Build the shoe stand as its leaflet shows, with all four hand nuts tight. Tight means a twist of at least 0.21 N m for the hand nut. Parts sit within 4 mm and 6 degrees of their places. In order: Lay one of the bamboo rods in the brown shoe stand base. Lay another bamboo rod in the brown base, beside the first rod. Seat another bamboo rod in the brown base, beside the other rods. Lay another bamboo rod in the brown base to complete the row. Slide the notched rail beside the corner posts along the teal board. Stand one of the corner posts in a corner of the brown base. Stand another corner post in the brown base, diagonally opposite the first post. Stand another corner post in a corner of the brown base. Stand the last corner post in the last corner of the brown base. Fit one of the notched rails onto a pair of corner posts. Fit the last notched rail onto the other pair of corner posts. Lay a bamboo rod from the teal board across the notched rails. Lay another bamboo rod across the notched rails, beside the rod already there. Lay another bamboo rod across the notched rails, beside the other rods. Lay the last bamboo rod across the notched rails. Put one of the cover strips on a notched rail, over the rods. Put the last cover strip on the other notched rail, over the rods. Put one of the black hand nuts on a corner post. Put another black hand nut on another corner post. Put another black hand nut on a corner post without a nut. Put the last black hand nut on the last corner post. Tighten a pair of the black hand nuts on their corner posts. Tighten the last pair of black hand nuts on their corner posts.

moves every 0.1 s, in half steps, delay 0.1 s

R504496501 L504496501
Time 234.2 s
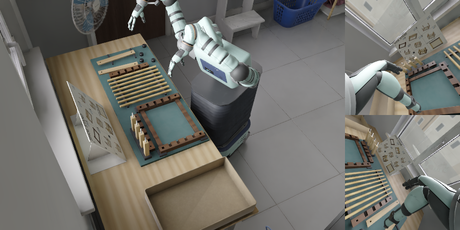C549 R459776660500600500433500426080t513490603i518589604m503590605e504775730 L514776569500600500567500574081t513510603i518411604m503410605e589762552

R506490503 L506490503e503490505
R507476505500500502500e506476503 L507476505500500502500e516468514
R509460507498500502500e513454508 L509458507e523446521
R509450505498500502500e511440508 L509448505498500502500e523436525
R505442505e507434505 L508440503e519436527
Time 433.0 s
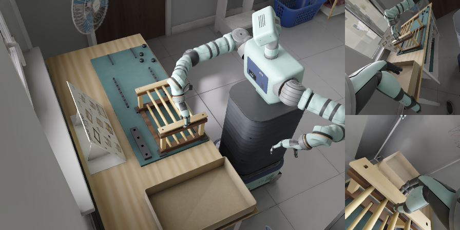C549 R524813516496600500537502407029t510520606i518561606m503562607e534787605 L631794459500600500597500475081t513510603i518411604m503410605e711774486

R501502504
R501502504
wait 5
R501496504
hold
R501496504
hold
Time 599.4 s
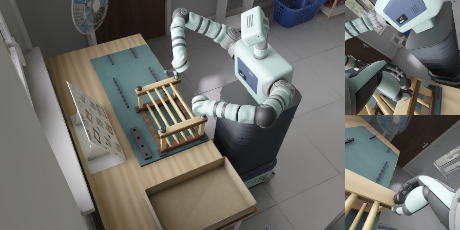C549 R514814597500600499480501598033t512516605i518562605m504562605e521747643 L548814527501600499495499400033t512483604i518438606m503438606e606748473

R502498502500434502500 L503494505502436502500
L501496504501478504500
hold
hold
R502496500
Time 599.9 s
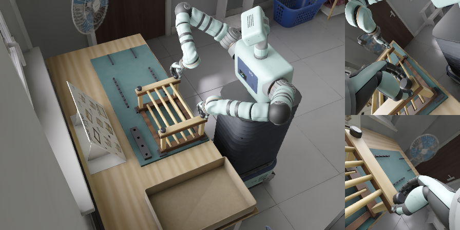C549 R514814597500600500435500576033t512516605i518562605m504562605e523744648 L548814527500600500544500410033t512483604i518438606m503438606e615742471

R504494503500500500500
R504496503
hold
hold
L500498502
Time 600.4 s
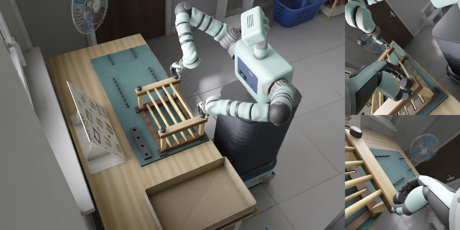C549 R514814597500600500435500576033t512516605i518562605m504562605e523744648 L548814527499600500543500410033t512483604i518438606m503438606e615742471

hold
L502498502
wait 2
Rt500504500i500498500m500497500 Lt501497500i500503500m500503500
R502498500500502500500t500506500i500495500m500495500 Lt501495500i500506500m500506500
Rt500506500m500495500 L502498500
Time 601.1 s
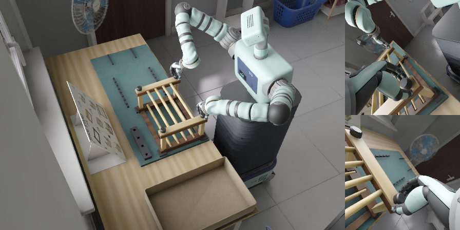C549 R514814597500600500435500576031t512518605i518561605m504561605e523744648 L548814527499600500543500410030t512482604i518439606m503439606e615742472

R502498500500502500500t500505500i500495500m500495500 L502498500500502500500t500496500i500506500m500505500
Rt500504499i500498500m500499500 Lt500501500i500501499m500501499
R502498502500510500500t501511497i500494499m500497499 L502498502498510500500t500494499i500506499m500502499
R502498502500550500500t502518494i499490497m500495498 L502500502498550500500t501487496i500509497m500504498
R502498500500592500500t502519494i499489496m500494497 L502498500498592498500t502481494i500513496m500505498
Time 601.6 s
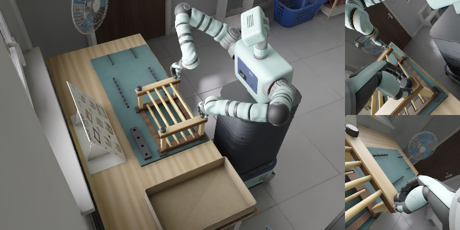C549 R514814597500600500443500582022t512523604i518557605m504557606e523744647 L548814527499600499535499406023t513479604i518443605m503445605e614743471

R500498498500608500500t502518494i499487496m500492497 L500498500500610498500
R500496500500612500500 L500498502500614498500i499513496m501505499
R501496504500612500500e478554511 L501498504500614500500t501483495
R503498505498612500500 L503498506498614500500
R504498503498612500500 L503498505498614500500e431486575
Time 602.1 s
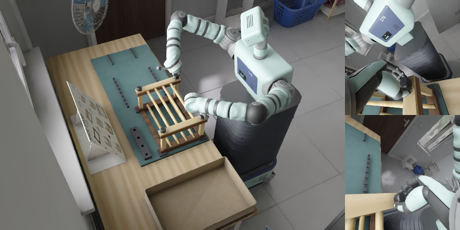C549 R514814597500600500541500591020t512524604i518556605m503556605e518753643 L548814527499600500437500422020t513477604i518444605m504446605e596750478

R504498503500612500500 L502498502498614500500
R504498503500612500500 L502498502496614499500
R504498501500612500500 L504498503496614499500
R504498501500614500500 L504498501498614500500
R504498501500614500500 L504498499498614502500
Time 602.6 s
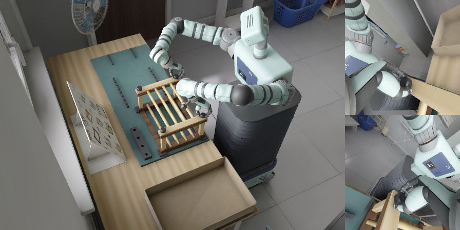C549 R514814597500600501600500507020t512524604i518556605m503556605e516773658 L548815528500600501402500519020t513477604i518444605m504446605e582744497

R504498501500614502500e533532583 L504496499498616502500
R504498499498614502500 L504496499498616502500
R505498497498614502500 L502498498498614502500
R502496498500614502500 L502498498498614500500
R502498498500612502500 L503496496500614500500
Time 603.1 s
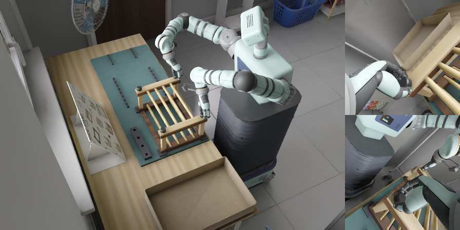C549 R514814598500600502553501415020t512524604i518556605m503556605e526781680 L548815528500600500470500595020t514477604i518444605m504446605e585734506

R505498497498604502500 L503498496500606500500
R505496495496564501500 L504498499500566500500
R505496497498522502500
Lt500486496i499512497m500504498
Lt500489498i500510498m500503499
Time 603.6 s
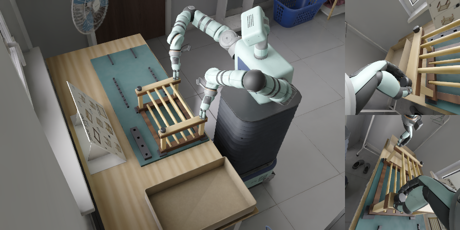C549 R515814597501600500494501400020t512524604i518556605m503556605e534776690 L548815528501600499531501595020t513477604i518444605m504446605e592728502

hold
Rt502513497i499492498m501496499 Lt500489497
R505496497 Li499509497
R505496497 L505498497
Lt500490498i499508498
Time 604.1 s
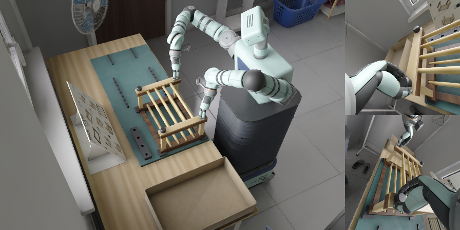C549 R515814597501600500494500400021t512523605i518556605m504556605e534775690 L548814528501600499531501595020t513478604i518444605m504446605e592728502

Lt500489497i499509498
Lt500488497
hold
Rt501506498i500496499m500498499 Lt500494499i500505499m500502499
R504496499t500500499i500499500m500499500 L502496498t501500500i501500500m500501500
R502494498500472500500t500499500i500501500m500501500 L502496498500474500500t500501500i500499500m500499500
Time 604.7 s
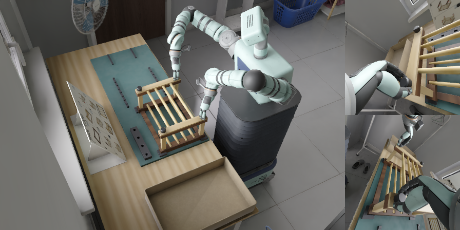C549 R515814597500600500494500400021t512523605i518557605m504557605e534775690 L549814527501600499531501595021t513478604i518443606m504446605e593728502

R502496498500426500500t500499500i500502500m500502500 L502496498500428502500t500501500i500498500m500498500
R500498500500398500500t500499500i500503500m500503500 L502496500500396502500t500502500i500498500m500497500
R500498500500388500500t500498500i500503500m500503500 L502498500500388500500t500502500i500497500m500497500
R502496498500384500500t500495500i500504500m500504500 L502498500500386500500t500504500i500496500m500494500
R505496497500384500500t500496500i500502500 L504498499500386502500
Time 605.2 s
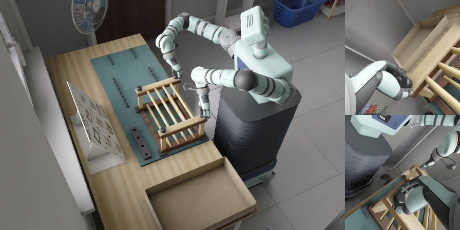C549 R514814597500600500567500426028t513520605i518560605m504560605e526781680 L548814528500600499454501589027t513481604i518440606m504442605e586733506

R504496499502386500500 L504498499500388502500t500502500
R504494499502386502500 L504498499502388502500
R504494499502386502500 L504498499502388502500
R504496499502386502500 L504498499502386500500e512540441
R504496501502386502500 L502500498502386500500
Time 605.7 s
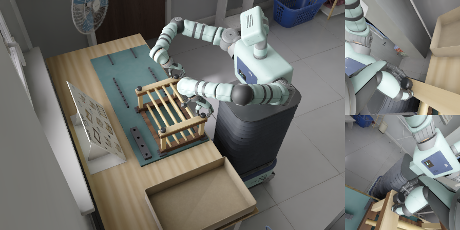C549 R514814597500600499597500525033t512516604i518562605m504562605e516774659 L548814528500600499400500501033t513484604i518437606m504438605e583744497

R504496501502386502500 L502498498500388502500
R502496500502386502500 L504498499502388502500
R502496500502386502500 L504498499502386502500e563510434
R502496502502384502500 L502498500502386502500
R502496502502386502500 L502496500502386502500
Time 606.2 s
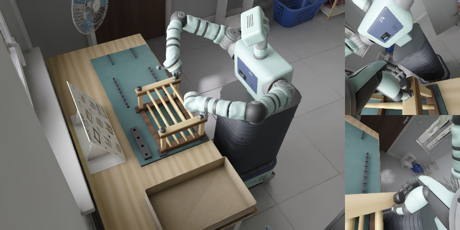C549 R514814597501600499523501597033t512516604i518562605m504562605e518754644 L548814527500600498453499412033t513484604i518437606m504438605e595750479

R502496502502386502500 L504496501502386502500
R502496502500386502500 L504496501501386504500
R502496502500414502500 L501494504501412504500
R502496502500460502500 L501494506501460504500
L500496502502490502500
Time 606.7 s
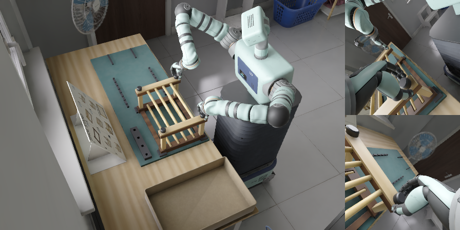C549 R515814597499600500436500577033t512516604i518562605m504562605e523744647 L549814527500600500543499410033t513484604i518437606m504438605e614745471

L500500500
hold
R504496501500500500500
hold
hold
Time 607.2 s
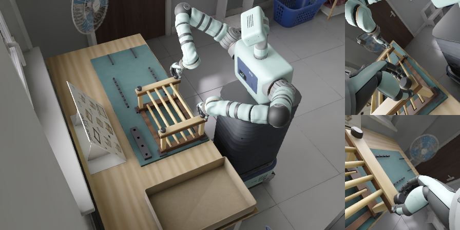C549 R514814597500600500435500576033t512516604i518562605m504562605e523743647 L548814527500600500544500410033t513484604i518437606m504438605e615744470

L502496502
R499500504 L499496504
L499498504498500500500
L502498502
hold
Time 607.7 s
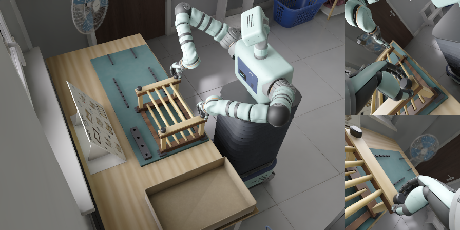C549 R514814597500600500435500576033t512516604i518562605m504562605e523743647 L548814528500600500544500410033t513484604i518437606m504438605e614744471

hold
Rt500504500i500497500m500497500 Lt500497500i500505499m500503500
R502498500500502500500t500506500i500495500m500495500 L502498500500502502500t500494500i500507499m500505500
Ri500495500m500495500
R502498500500502500500t500505500i500495500m500495500 L502498500500502500500t500495500i500504500m500505500
Rt500504499i500498499m500499499 Lt500499500i499500500m499500500
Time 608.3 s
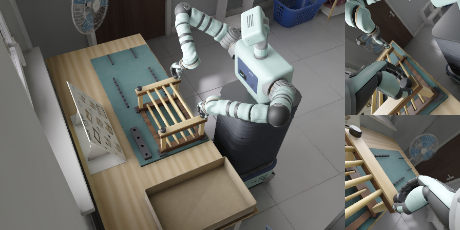C549 R514814597500600500436500576024t512521605i518558605m504558605e523744647 L548814527499600500543500410024t513479605i518443605m504442605e615744471

R502498502500510500500t501509498i500494499m500498499 L502498500500510500500t501493498i499504499m500501499
R502498502498550500500t501513496i499492497m500498498 L502498500500550500500t501486496i499509497m500503498
R500498500498592500500m500497499 L502498500498592500500t501482494i500512496m500505498
R498498500500610500500t502514496i499489497m500495499e479538475 L500498502500610498500t501484495e422530528
R500496500500612500500t503515496i500488497 L499498504500614498500t501483495i500513497m500505499
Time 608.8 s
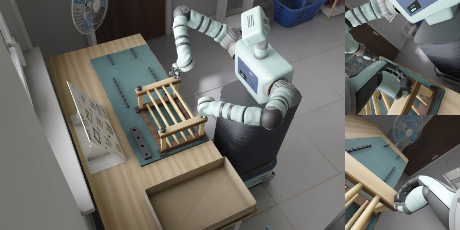C549 R514814597499600499478501598021t511523604i518557605m503557604e521746644 L548814527499600499497499400021t513477604i518443605m503444604e608749471

R504496503500612498500t504517495i500487497m500494499 L501496504500614500500t501484495
R503498505500612500500 L501496504498614500500e422498566
R504498503500612500500m500495498 L501498504498614500500i499513496
R504498503498612500500 L503498505496614499500
R504498503498614500500 L504496503496614499500e455466583
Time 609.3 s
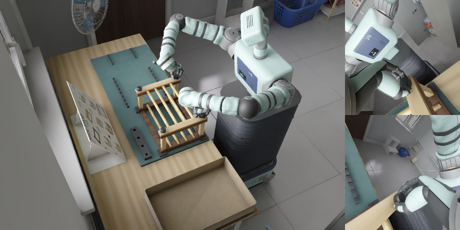C549 R514814597500600500575500566020t512523604i519556605m503555605e516760647 L548814528499600501410500456020t513477604i518443605m503445605e589750485

R504498503500612500500 L504496503496614499500
R504498503500612500500 L504498503498614500500
R504498501500614500500 L504498501498614500500
R504498501498614502500 L504496499498614502500
R504498499498614502500 L505496497498616502500
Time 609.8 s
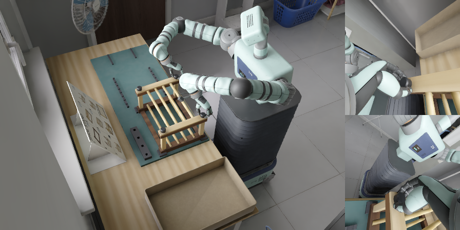C549 R514815598500600501593500465020t512523604i519556605m503555605e519778666 L548815528501600501418500558020t513477604i518444605m503445605e582740503

R504498499500614502500 L504496499498616502500
R504498499500614502500 L504496499498616500500
R505498497498612502500e548486563 L505498497500614500500
R505496497498604502500 L504498499500606500500
R505496497498564502500 L504496499500568500500
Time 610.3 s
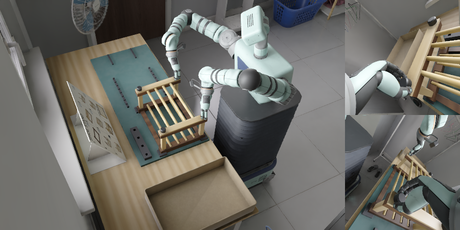C549 R515815598501600501513501401020t512523604i519556605m503555604e531779687 L548815528501600499512501599020t513477604i518444605m503445605e589730505

R504496499498522502500t504518494i498488496 Lt499484495
hold
hold
hold
R504496499
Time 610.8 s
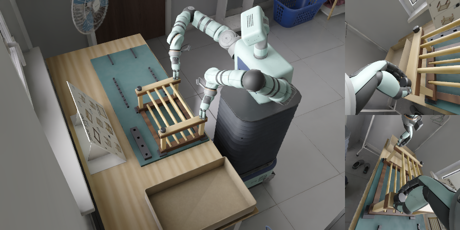C549 R515815597501600500494500400020t513523604i517557605m503555604e534776690 L548815528501600499531501595020t512477604i518443605m503445605e592728502

R505496497t503515496i500489497m501497500
R505496497t502512497i500490497m501498500 L505496497
R505496497
hold
hold
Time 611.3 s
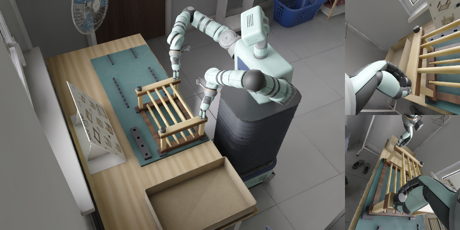C549 R515815597501600500494500400021t513523604i518556605m504556605e534777690 L549815527501600499531501595020t512477604i518443605m503445605e592728502

hold
Rt501507499i499495499m500499500 Lt500492498i500507498m500502499
R504494499500490500500t500501500i500500501m500499500 L502494498500492502500t500501500i500501500m500501500
R504496499500450500500t500499500i500501500m500501500 L502494498500452502500i500499500m500499500
R502496500500410500500t500498500i500501500m500502500 L502496498500408502500t500501500i500498500m500498500
R500498502500390500500i500502499m500503499 L502498500502390500500t500501500i500497500m500497500
R500498500500386500500t500498500i500503500m500503500 L502498500502386500500t501502500i500497500m500497500
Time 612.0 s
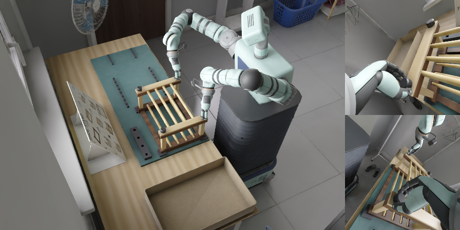C549 R515814597500600501530500405024t513520605i518558606m504557605e530780686 L549814527500600499495501600024t512479604i518442605m503443605e588730505

R503496496500386500500t500496500i500504500m500504500 L502498498500386500500t501503500i500496500m500496500
R505494497500386502500 L504498499500388500500i500498500
R504494499502386502500 L506498499500388502500t500502500
R504496499502384502500t500499500m500501500 L504498501500388502500t500502500
R504496499502386502500 L502498498502388500500i499500500
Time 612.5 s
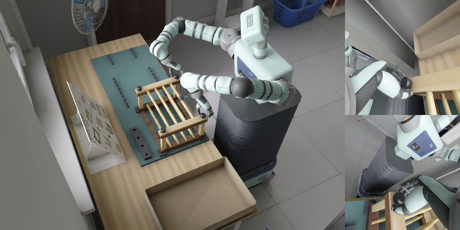C549 R515814597500600499598500482032t513517605i518562606m504561605e518778665 L548814528500600499409500542031t512482604i518438605m503439605e582740502

R502496498502386502500 L502498498502386500500m501499500
R502496500502386502500 L502498498502388502500e536534428
R502496500502386502500 L504498499502388502500
R504496501502386502500 L504498499502386502500
R504496503502386502500 L504498499502386502500e567512434
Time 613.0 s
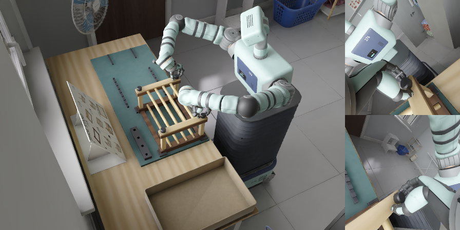C549 R514814597501600499562501578033t513516605i518562606m504562605e517760647 L548814527500600499420500440033t512483604i517438605m504438605e589750484

R502496502501386504500 L504496501502386502500
R500496502500386502500 L502496500502386502500
R500496502500386502500 L502498500502386502500e577476470
R502496502500394502500 L502496502501394504500
R502496502500434500500 L501494504501434504500
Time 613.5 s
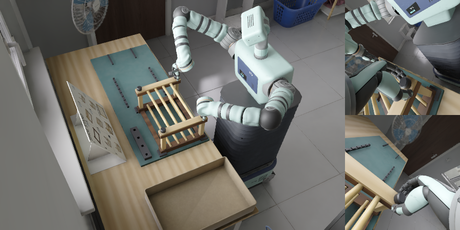C549 R514814597500600499459501591033t513516605i518562606m504562605e522746644 L548815527501600499516499401033t512483604i517438605m504438605e610748471

R502496502
L502498502
hold
hold
hold
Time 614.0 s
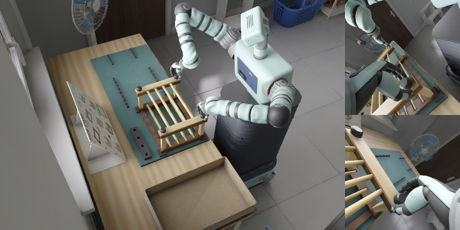C549 R514814597500600500435501576033t513516605i518562606m504562605e523744647 L548814527500600500544500410033t512483604i517438605m504438605e615744470

hold
hold
R500498502 L500498502
R497498504 L499500504
R499498504
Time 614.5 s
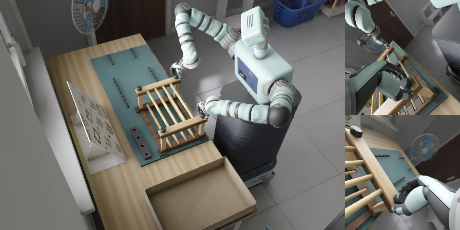C549 R515814597500600499435501576033t513516605i518562606m504562605e523744648 L548814527499600500543500410033t512483604i517438605m504438605e615744470

hold
hold
Rt500506500i500494500m500495500 Lt500495500i500505500m500504500
R502498500 L502498500
R502498500500502502500i500494500m500495500 Li500505500m500504500
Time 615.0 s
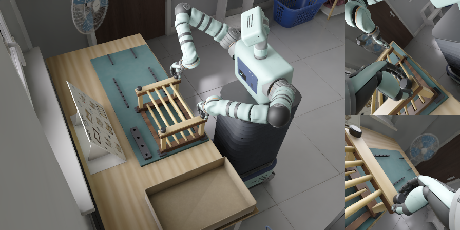C549 R514814597500600499435501576028t513519605i518560606m504560605e523744648 L548814528499600500543500410029t512482604i517440605m504439605e615744470

R502498500t500501500i500499500m500500499 L502498500500502500500t500496500i500505500m500504500
R502498500500502500500t500507498i500495498m500499499 Lt501500500i500501500m499500500
R502498500500510500500t501515496i499491497m500496499 L502498500500510500500t501493499i500505499m500501500
R502498500500550500500t501516495i499490497m500496499 L502498500498550500500t501486496i500509497m500503499
R502498500500590500500t501511497i499493498 L502498500498592500500t501482494i500512496m500505498
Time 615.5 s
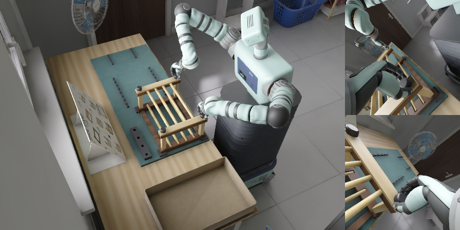C549 R514814597499600499442500582021t512523604i518556605m503557605e523744647 L548814527499600500535500406023t513478604i517443606m503443605e614745470

R500498500500610498500t502513497i500491498m500495499 L500498502500610498500t501484495
R502496502500612498500t502514496i500489497m500495498e479546491 L499496504500612498500t501483495i499514496m500505499
R503496505500612500500t502516495i499488497m500494498 L501496504498614500500
R503498505500612500500t502517495 L503496505498614500500
R504498503500612500500 L503496505498614500500e427486577
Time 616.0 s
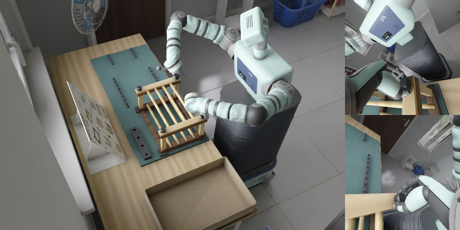C549 R514814597500600500541500591020t513523604i518555605m503556605e518754643 L548815527499600500437500422020t513477604i517443605m503445605e596752477

R504498503500612500500 L503496505498614500500
R504498503500612500500 L504496503498614500500
R502498502500614500500 L504496503496614499500
R502498500500614502500 L504496503496614501500
R504498501500614502500 L504496501498616502500
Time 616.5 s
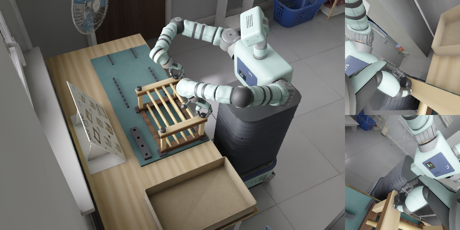C549 R514815597500600501600500507020t512523604i517556605m503556605e516773658 L548815528500600501402500518020t513477604i517444605m503445605e582746496

R504498499500614500500 L504496499498616500500
R504498499498614500500 L504496499498614500500
R504498499498612502500 L502496498498614502500
R505498497500612502500 L505496497498616502500
R503498496500614502500e546488561 L505496497500616500500
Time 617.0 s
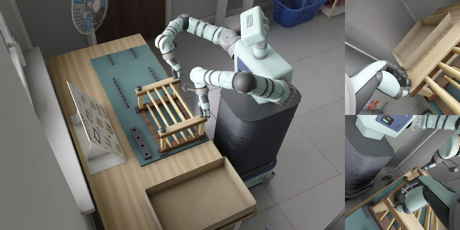C549 R515815598500600501553501415020t513523604i517556605m503556605e526782680 L548815528500600500470501595020t513477604i517443605m503445605e584735506

R503498496498606502500 L502496498500606500500t499483495i500514496
R505498497498564502500 L502496498500566500500
R505498497498522502500 L502496500500524500500
Rt501514496i500490497
Rt501511497i500492498m501496499
